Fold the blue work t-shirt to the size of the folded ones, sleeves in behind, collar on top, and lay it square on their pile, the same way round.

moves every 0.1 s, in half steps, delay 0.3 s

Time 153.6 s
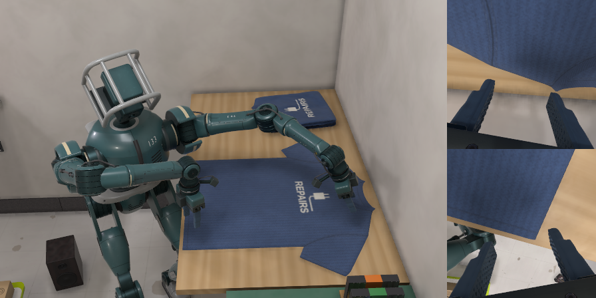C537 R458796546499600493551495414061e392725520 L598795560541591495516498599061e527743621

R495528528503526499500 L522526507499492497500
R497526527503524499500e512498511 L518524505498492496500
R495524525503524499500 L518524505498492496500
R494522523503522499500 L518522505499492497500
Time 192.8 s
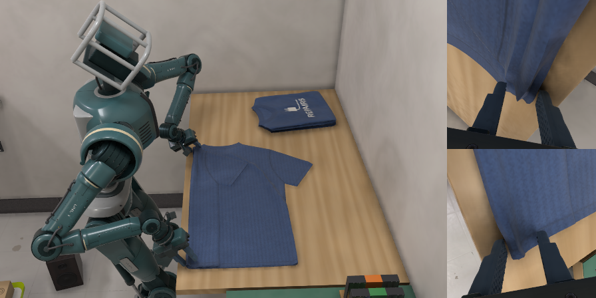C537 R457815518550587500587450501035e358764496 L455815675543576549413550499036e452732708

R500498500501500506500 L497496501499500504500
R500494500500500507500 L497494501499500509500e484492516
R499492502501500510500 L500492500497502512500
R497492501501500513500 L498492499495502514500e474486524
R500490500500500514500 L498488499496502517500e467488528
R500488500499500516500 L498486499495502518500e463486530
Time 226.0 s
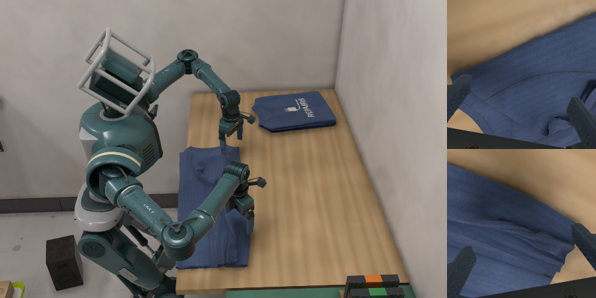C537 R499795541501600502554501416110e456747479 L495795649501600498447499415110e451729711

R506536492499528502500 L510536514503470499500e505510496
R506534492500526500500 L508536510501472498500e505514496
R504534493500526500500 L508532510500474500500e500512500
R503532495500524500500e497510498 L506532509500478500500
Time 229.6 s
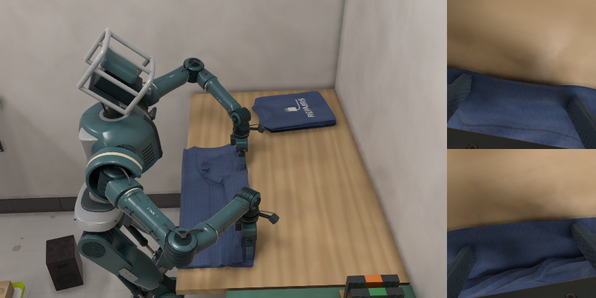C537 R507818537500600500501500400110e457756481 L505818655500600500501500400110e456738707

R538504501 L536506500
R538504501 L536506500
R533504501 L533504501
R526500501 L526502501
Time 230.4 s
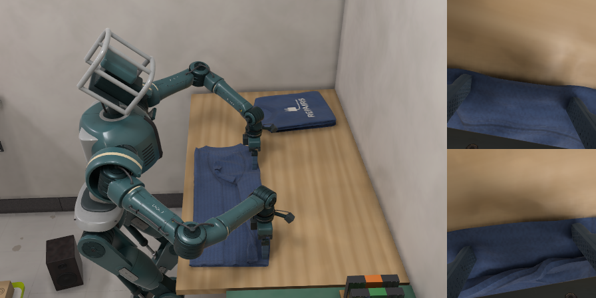C537 R519817537500600500501500400110e463757488 L517818656499600500501500400110e462739701

R501442506 L504438491
R503436509 L504436483
R503432514 L505434479
R503430517 L504430476
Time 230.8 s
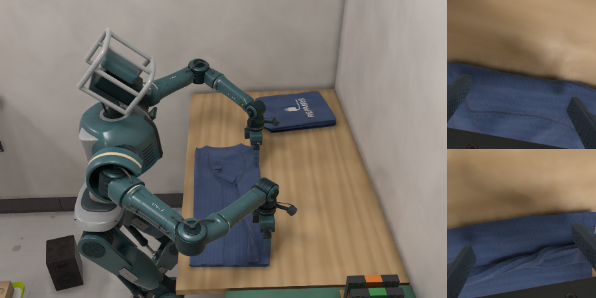C537 R521808537500600500501500400110e464753488 L518808655500600500501500400110e462736701

R502430518 L503428473
R502430518 L503428471e508462481
R502432518 L503432471
R501434520 L505436472
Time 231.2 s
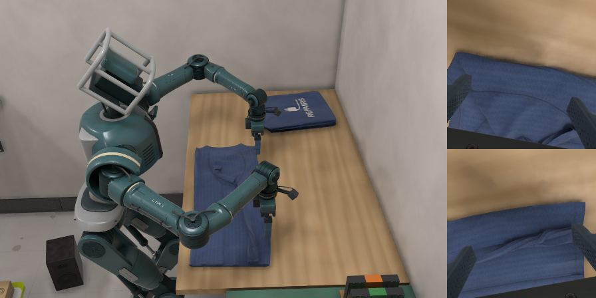C537 R521793541500600500501500400110e466748490 L519793650500600500501500400110e462730700

R499440519 L503438473
R500448517e510460514 L502444475e503486488
R501454513e505454511 L502454479e504478483
R502460511e503462509 L503464485
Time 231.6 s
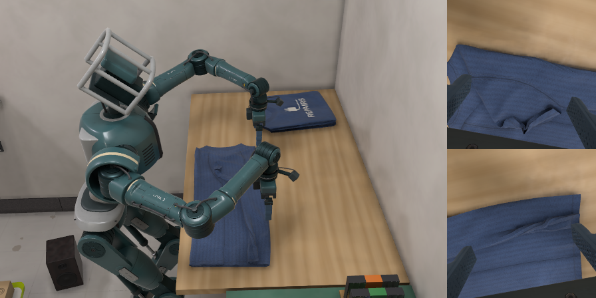C537 R521778545500600500501500400110e469741493 L520778644500600500501500400110e464723696

R502472508e505474511 L502470487
R499484504e501484503 L501484491
R499496502
L500502500
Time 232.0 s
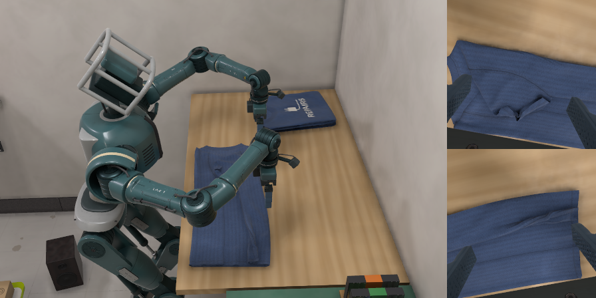C537 R521768548500600500501500400110e470733496 L520768640499600500501500400110e465718692

hold
hold
hold
B500499501
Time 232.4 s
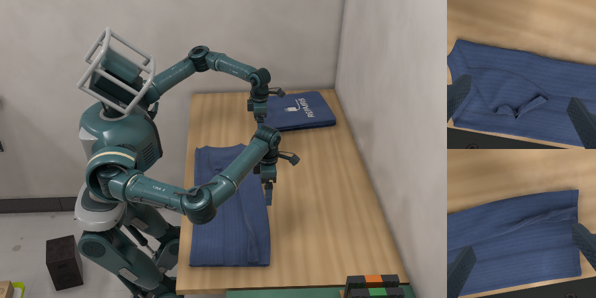C537 R521767548500600500501500400110e470731496 L520767639499600500501500400110e466717691

B499497504
B498493509
B496489513
B494486517
B493483521
B493480526
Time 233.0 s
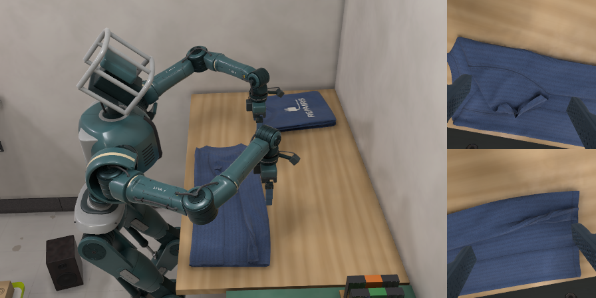C537 R522767549500600500503500400110e471731496 L519767640499600500503500400110e464717690

B492476530
B490473533
B489471536
B489469539
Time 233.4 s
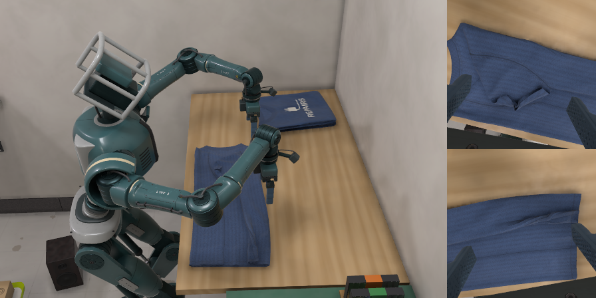C537 R521767550500600500510500401110e475731494 L512767640499600500510500401110e455717687

B488467541
B488465543
B487463546
B487462548
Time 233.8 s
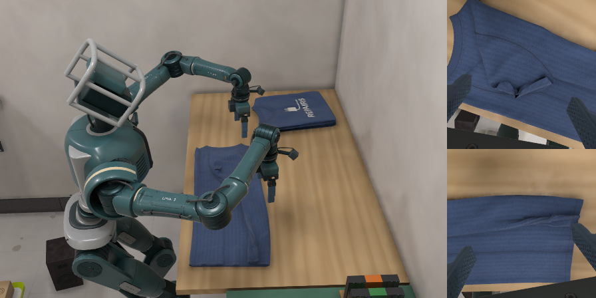C537 R521767551500600500521500402110e481731491 L502767641500600500521500402110e440717681

B487461548
B487461547
B486461547
B486462547
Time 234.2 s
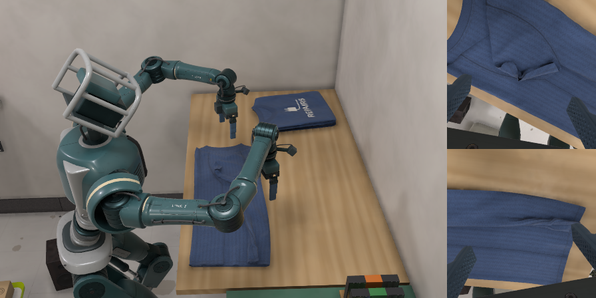C537 R521767554500600500535500406110e489731488 L489767639500600500535500406110e422717671

B487463547
B488463546
B488465544
B488466542
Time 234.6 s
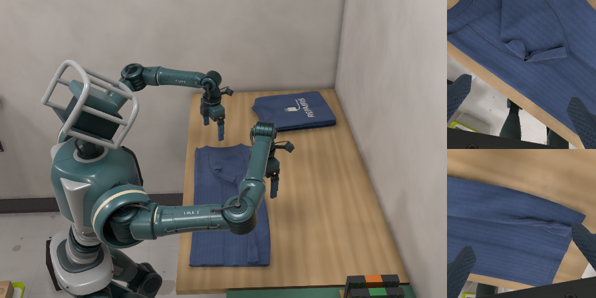C537 R520767555500600500548500412110e498731486 L476767635500600500548500412110e405717657

B488468540
B489471537
B490473534
B491475530
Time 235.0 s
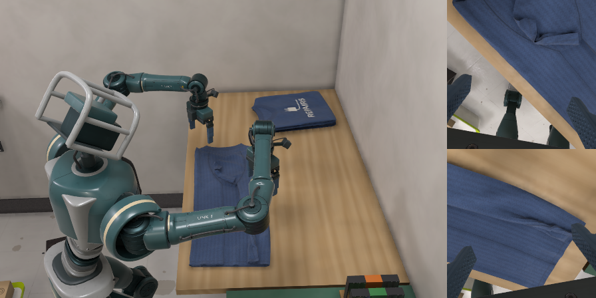C537 R519767557500600500560500420110e507731486 L464767631500600500559500420110e391717642

B492479526
B494482523
B495485519
B496489514
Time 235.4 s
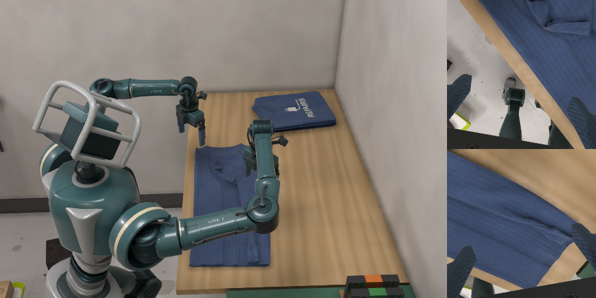C537 R518767559500600500567500426110e513731486 L456767626500600500567500426110e382717630

B497492510
L499500502 B498496506
hold
hold
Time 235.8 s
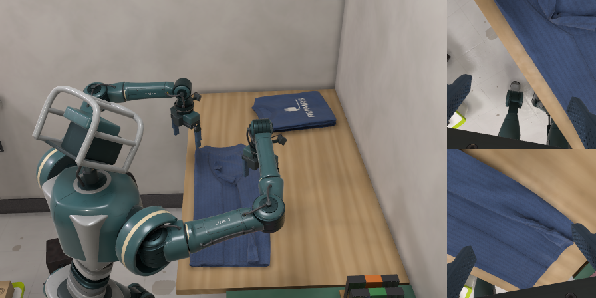C537 R517767559500600500571501430110e517731487 L452767624500600500571500430110e377717622

hold
hold
R501502496500502500460 L501500488500502500460
R499502490500506500460 L501500477500506500460
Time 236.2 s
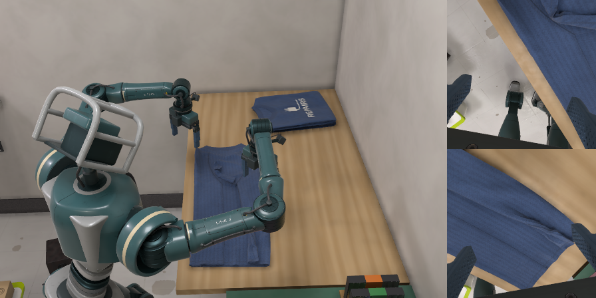C537 R517767560500600500572500430110e518731487 L452767624500600500572500430110e376717621

R501504484500510500460 L505500465500508500460
R502506479500512500460 L506502456500510500460
R501508477500514500460 L507502447500514500460
R501510474500516500464 L507504440500516500462
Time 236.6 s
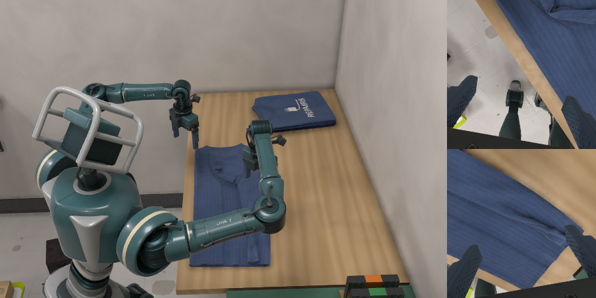C537 R517767558500600500569500428091e518731486 L452767620500600500570500428094e376717621

R500512471500516500500 L507506432500516500500
R501516467500518500500 L509508426500518500500
R502518465500520500500 L509510422500518500500
R502520465499522502500 L510514417500520500500
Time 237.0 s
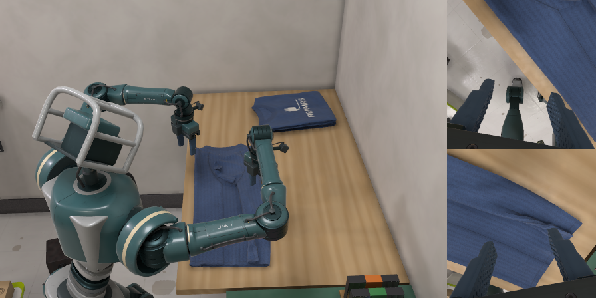C537 R517769553500600500561500421055e519732481 L453768608500600500562500421058e379716620

R500524464497522501500 L510516413500520500500
R500528464498520499500 L510518410498520499500
R500530464500520500500 L510522410498522499500e546496478
R500532464500522500500 L508526409500522500500
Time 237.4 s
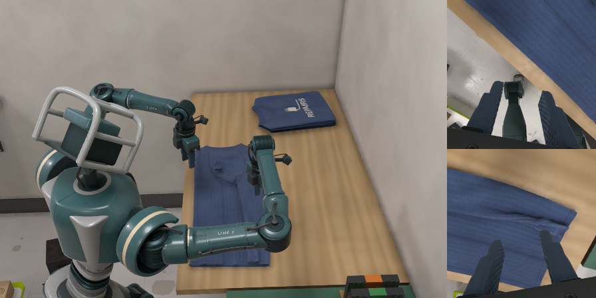C537 R518773545500600500548500412042e520734473 L456770590500600501549501413042e385715618

R502534465500522500500 L509528412500520500500
R501536467500520500500 L510528413500520500500
R500536468500518500500 L509530415500518500500
R498536470500516500500 L507532418498518499500
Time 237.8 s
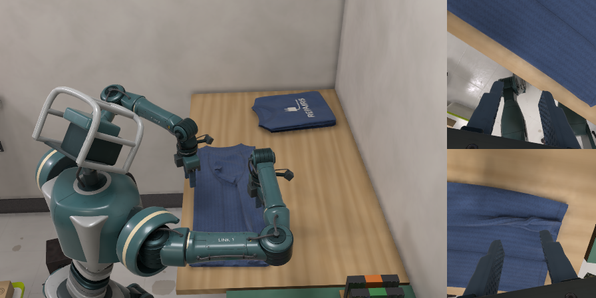C537 R518780537500600500533500406042e520737465 L458775570500600501535500406042e395715614

R499540473499516502500 L505536424498518499500
R498542474499516502500 L506542427499516502500
R497542479500514500500 L507550432500514500500
R496542481500512500500 L507554440500512500500
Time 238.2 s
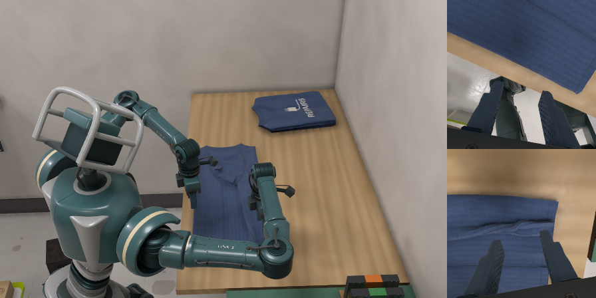C537 R518789530500600500520500402042e520740457 L460782551500600500521500402042e407717607

R495542482500510500500 L505556446500512500500
R497542483500510500500 L503554449498510499500
R497538486500508500500 L503550456498508499500
R498534489500506500500 L504548462500508500500
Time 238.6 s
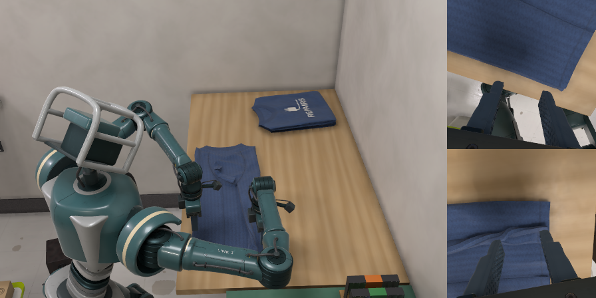C537 R517798526500600500509500400042e519743452 L462794537499600500510500401042e418722598

R497532491500506500500 L502544468500506500500
R496526492 L502536472500506500500
R497520493500504500500 L502528479
R501514496 L503520485
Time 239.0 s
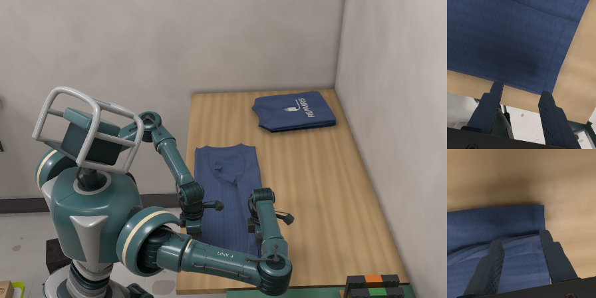C537 R517806523500600500504500400042e518746449 L462805527500600500504500400042e425728591

R499508497 L500512493498502499500
hold
hold
R500500500
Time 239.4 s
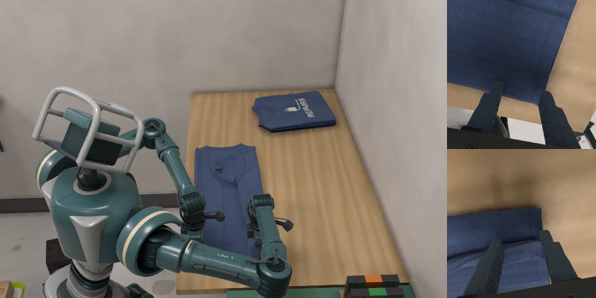C537 R516810522500600500501500400042e517748447 L463810523500600500502500400042e428732587

R500502500
R502506501 L500506500
R502512504 L500512500
R502518504 L500518500
R503520502 L498520499
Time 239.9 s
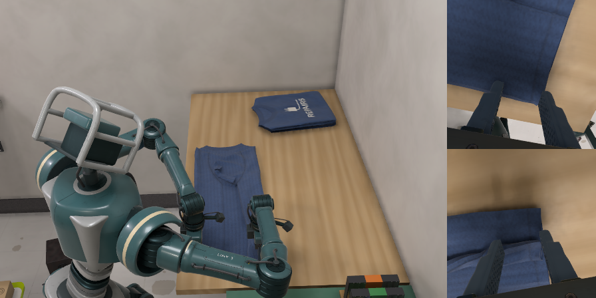C537 R516811522500600500501500400042e517748447 L463811523500600500501500400042e428733587

R503520502e501502506 L498520499
R502520504e502502508 L498522499
R504518505e501504506 L498518499
R503516502e501504503 L498514499
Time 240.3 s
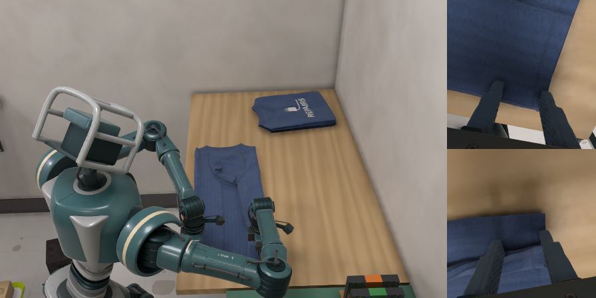C537 R517815522500600500501500400042e517749448 L462815523500600500501500400042e429735586

L500508500
hold
hold
R501506503500500500497 L499504502502500501497
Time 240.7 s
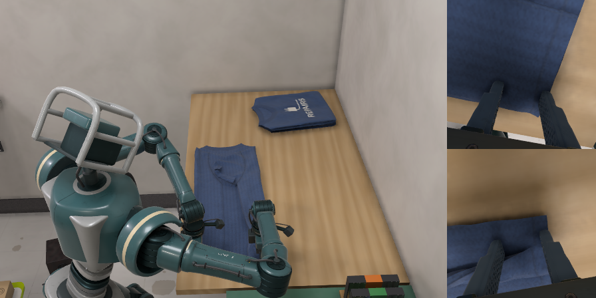C537 R517818523500600500501500400042e517749449 L462818523500600500501500400042e429737586

R501506506500500500496 L499504504
L500506507
R499506504503500499497 L500506507500500500497
R501506506 L500504507
R501506506500500500497 L500504507502500501497
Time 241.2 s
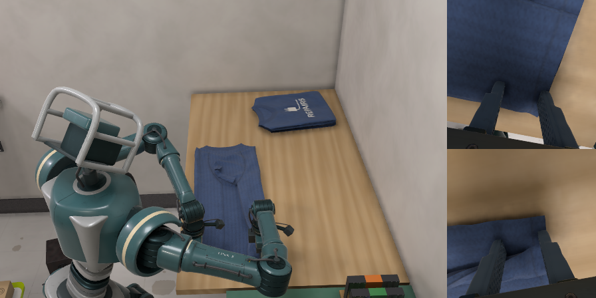C537 R517818523500600499501499400038e518750450 L462818523500600500501500400039e429737586

R500506507 L500506507
R500506507502502501497 L500506507502500501497
L501504510
R499506504500500500497 L501504510500500500497
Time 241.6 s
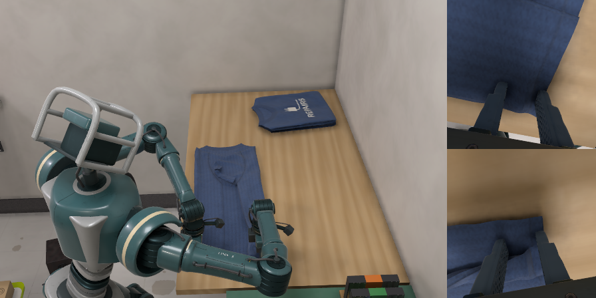C537 R517818524500600500501500400033e518750451 L462818524500600500501500400034e429737587

R500506507
R500506507500500500497 L500506507502500501497
R499506504 L499506509
R499506504502500501497 L499504509502500501497
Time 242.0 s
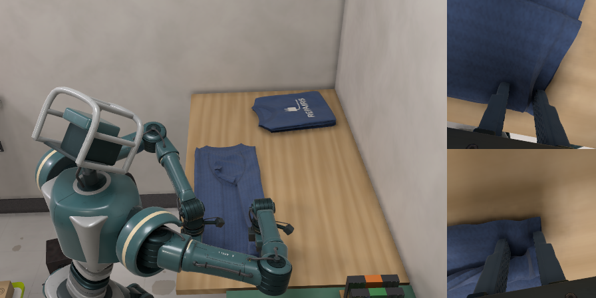C537 R517818525500600500501500400028e518750452 L462818525500600499501499400028e428737587

R500506507 L501504510
R500506507501500498497 L500506507500500500497
hold
R500506500500500500497 L501504503502500501497
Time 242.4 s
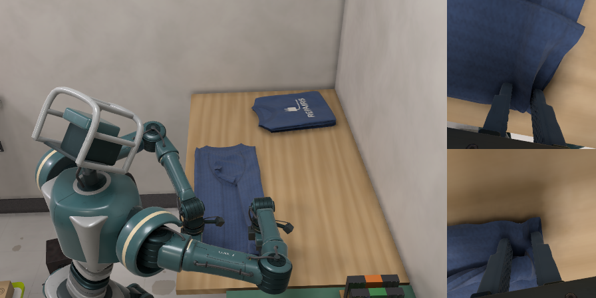C537 R517818526500600500501500400023e518750453 L462818526500600500501500400023e428736588

R500506500
R500506500502500501497 L501506503500500500497
hold
R500506500500500500497 L499504502502500501497
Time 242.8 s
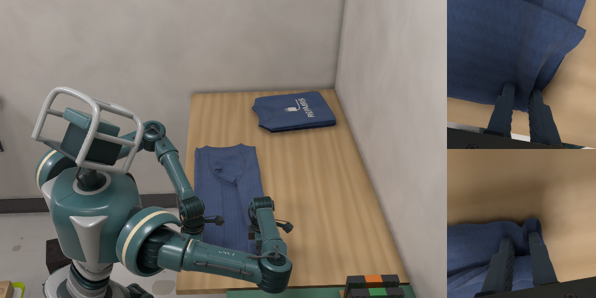C537 R517818527500600500501500400018e518750453 L462818527500600500501500400018e427736588

L499504502502500501500
R500506500500500500497 L499506502500500500497
hold
R500506500500500500494 L501504503502500501495
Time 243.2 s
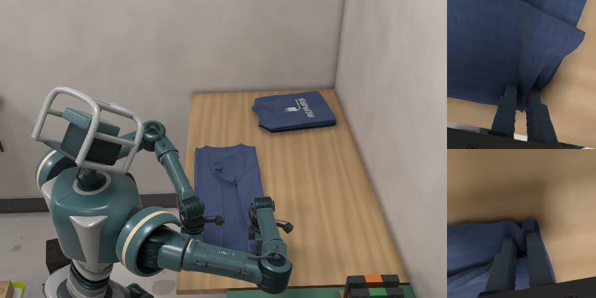C537 R517818527500600500501500400013e518750453 L462818527500600500501500400013e427736589

R500506500500500500494 L501504503502500501495
hold
hold
hold
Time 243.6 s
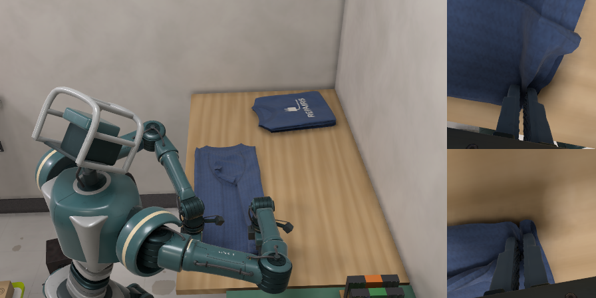C537 R517818527500600500501500400003e518750453 L462818527500600500501500400004e427736589

hold
R499504502
R501498503 L501498503
R499490504 L499488504
R501482506 L500480507
R501476506 L501476506e496482507
R499478504 L499478504e496484507
R499484504 L499484504e496484502
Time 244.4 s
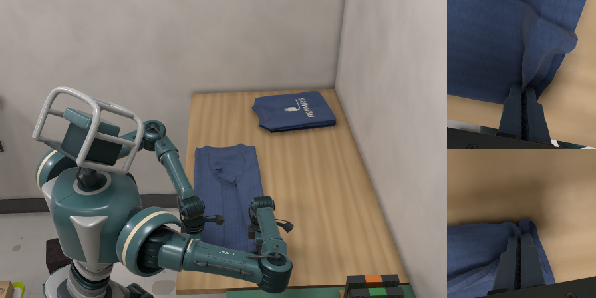C537 R517817527500600500501500400003e518750454 L462817527500600500501500400004e427736589

L501492503
hold
hold
R500500500
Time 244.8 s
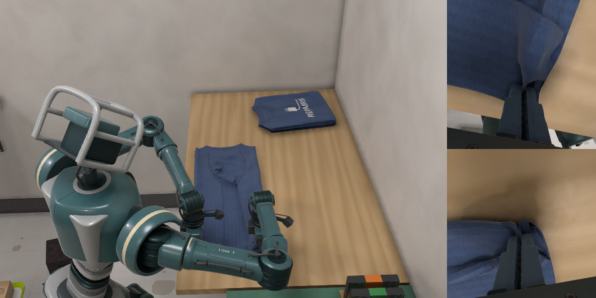C537 R517812528500600500501500400003e519749454 L462812528500600500501500400004e426732590

hold
hold
R499488504 L499488504
R501474510e503484507 L501474510
R502464516 L500462514
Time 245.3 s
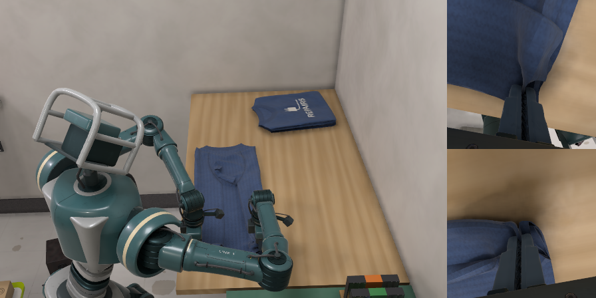C537 R517812528500600500501500400003e519749454 L462812528500600500501500400004e426732590

R501458520 L499458519
R499452523 L500452524
R501446527 L501446527
R500442532 L500442532
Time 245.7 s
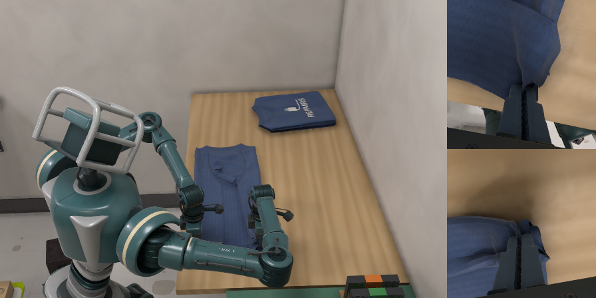C537 R517807530500600500501500400003e519746456 L462807530500600500501500400004e425728592

R501440534 L499440533
R501438537 L500438536
R499438540 L500438539
R498442542 L501442542
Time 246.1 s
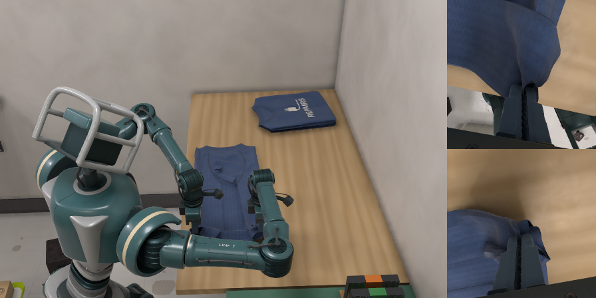C537 R517795536500600500501500400003e520743462 L462795536500600500501500400004e420722596

R501444542 L500444543
R501448542 L499448540499500502500
R499450540 L500450539
R501456537 L501456537500500500500
